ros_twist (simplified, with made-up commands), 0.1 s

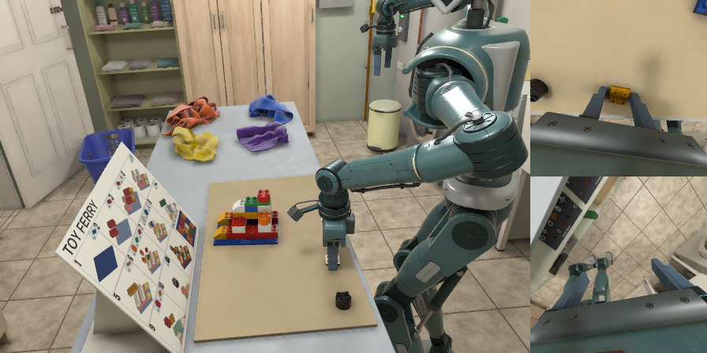R 346 -333 249, 0 0 -100, 0 -100 0, 110. L 188 474 21, 1 -1 -100, 43 -90 1, 44. Base. Camera -108 1189 644, 48 -74 -47, -85 -52 -5

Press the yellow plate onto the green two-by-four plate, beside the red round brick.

right_twist: {linear: {x: 0.000, y: 0.000, z: 0.000}, angular: {x: 0.00, y: 0.00, z: 0.00}}
right_gripper: {position: 0.110}
left_twist: {linear: {x: 0.000, y: 0.000, z: 0.000}, angular: {x: 0.00, y: 0.00, z: 0.00}}
left_gripper: {position: 0.021}
cmd_vel: {linear: {x: 0.000, y: 0.000}, angular: {z: 0.00}}
